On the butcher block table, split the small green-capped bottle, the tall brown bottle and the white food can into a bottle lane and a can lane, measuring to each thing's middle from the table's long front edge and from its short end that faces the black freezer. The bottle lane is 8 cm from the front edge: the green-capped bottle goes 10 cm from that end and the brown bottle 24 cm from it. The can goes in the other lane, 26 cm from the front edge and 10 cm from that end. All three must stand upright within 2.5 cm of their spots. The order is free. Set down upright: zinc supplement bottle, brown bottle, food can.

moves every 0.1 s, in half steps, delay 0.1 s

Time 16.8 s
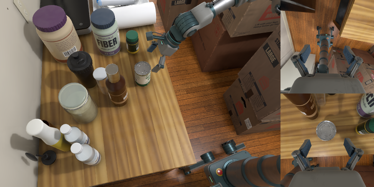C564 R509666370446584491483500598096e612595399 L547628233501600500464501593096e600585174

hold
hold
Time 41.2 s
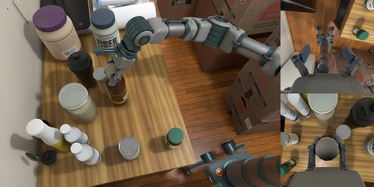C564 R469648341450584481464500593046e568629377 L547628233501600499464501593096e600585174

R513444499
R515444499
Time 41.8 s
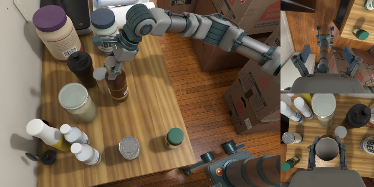C564 R471639341449584481464500593046e567626377 L547628233501600499464501593096e600585174

R506488499
R509488498
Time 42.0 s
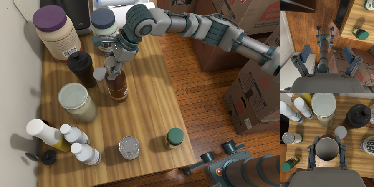C564 R470639341449584481464500593046e567626377 L547628233501600499464501593096e600585174

R522488492
R539490488500498500500
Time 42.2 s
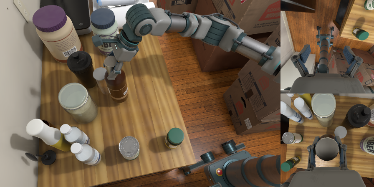C564 R471638341449584481464500593046e568626378 L547628233501600499464501593096e600585174

R564488479500496500500
R584488473502494500500
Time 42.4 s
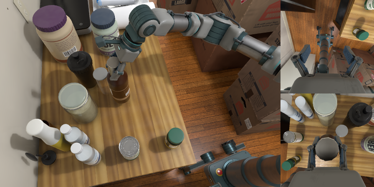C564 R475639339449584480464500593046e572626381 L547628233501600500464501593096e600585174

R599488468502494500500
R606490464500494498500
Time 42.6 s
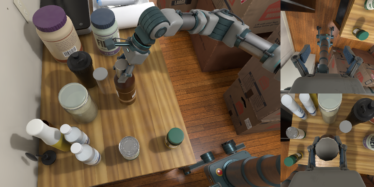C564 R485638336449584480462499592046e578624386 L547628233501600500464501593096e600585174

R608490462500494498500
R608492464502492498500
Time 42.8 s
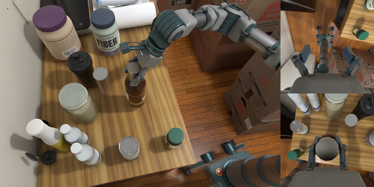C564 R496638332450584478460500592046e584621391 L547628233501600500464501593096e600585174

R606496466502492500500
R601504469500494498500
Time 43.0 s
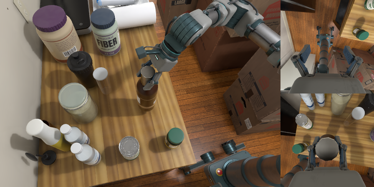C564 R507638328450584477458499591046e591616395 L547628233501600500464501593096e600585174

R579518474500496498500
R555530481502496498500
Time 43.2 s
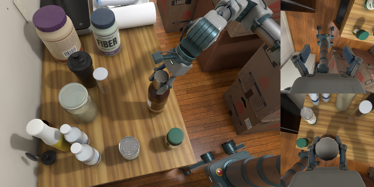C564 R517640325451584476456500590046e596612397 L547628233501600500464501593096e600585174

R529530490
R513524497
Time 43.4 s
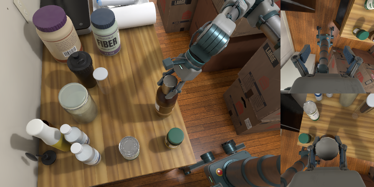C564 R522644323451584476455500589046e599610398 L547628233501600500464501593096e600585174

R506514501
R506506501
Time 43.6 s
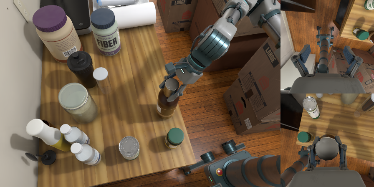C564 R522648323451584476455500589046e600610398 L547628233501600499464501593096e600585174

R506498499
hold
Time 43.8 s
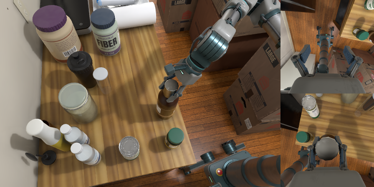C564 R522648324451584475455500589046e600610398 L547628233501600499464501593096e600585174

hold
hold
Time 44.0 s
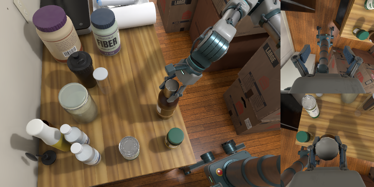C564 R522648324451584476455499589046e600610398 L547628233501600499464501593096e600585174

R502502498500500500540
R502502498500500500540
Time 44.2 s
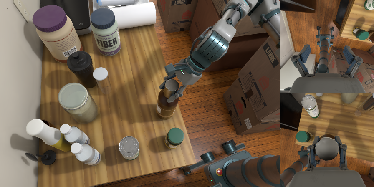C564 R522648324451584476455500589046e600610398 L547628233501600500464501593096e600585174

R502502498500500500540
R502498498500500500540
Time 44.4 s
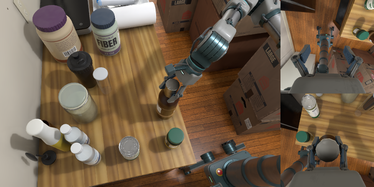C564 R522649324451584475455500589063e600610398 L547628233501600499464501593096e600585174

R504498499500500500524
hold
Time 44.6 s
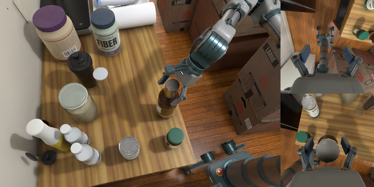C564 R522649323451584475455500589096e600610398 L547628233501600500464501593096e600585174

R508490500
R514478503
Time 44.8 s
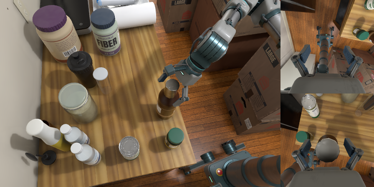C564 R522649324451584475455500589096e600609398 L547628233501600500464501593096e600585174

R523460509e517494506
R534438513
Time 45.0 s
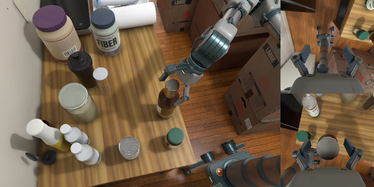C564 R524646324451584476455500589096e602608399 L547628233501600500464501593096e600585174

R543420518
R545412518
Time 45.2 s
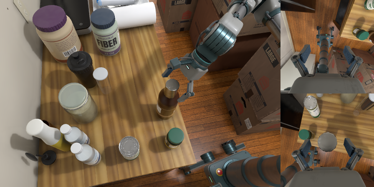C564 R527639326451584475455500589096e606606400 L547628233501600499464501593096e600585174

R541412517
R536420514
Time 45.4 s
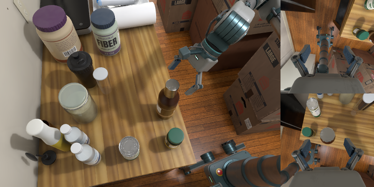C564 R532630328451583475455500589096e609605400 L547628233501600499464501593096e600585174

R527436510
R519456506
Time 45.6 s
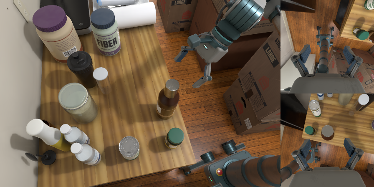C564 R535622330451583475455500589096e610605400 L547628233501600500464501593096e600585174

R512474503
R506488501
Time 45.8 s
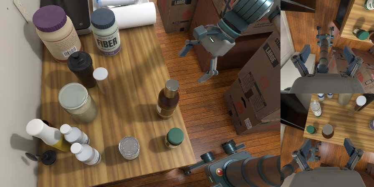C564 R537618331451584475455500589096e609605400 L547628233501600500464501593096e600585174

hold
hold
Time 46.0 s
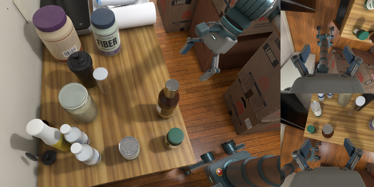C564 R537618331451584475455500589096e609605400 L547628233501600500464501593096e600585174

hold
hold
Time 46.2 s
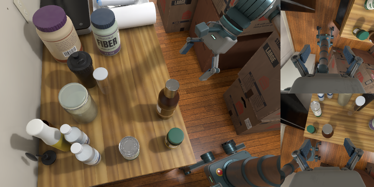C564 R537618331451584475455500589096e609605400 L547628233501600500464501593096e600585174

hold
hold
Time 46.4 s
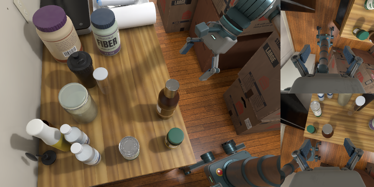C564 R537618331451584475455500589096e609605400 L547628233501600499464501593096e600585174

hold
hold
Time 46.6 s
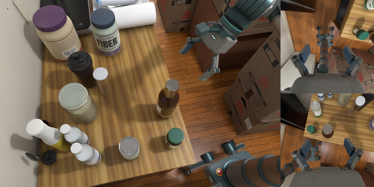C564 R537618331451584475455500589096e609605400 L547628233501600499464501593096e600585174

hold
hold
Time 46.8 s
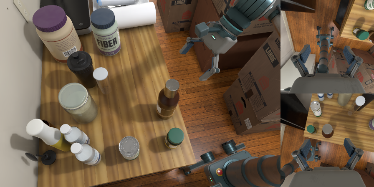C564 R537618331451584475455500589096e609605400 L547628233501600499464501593096e600585174

done
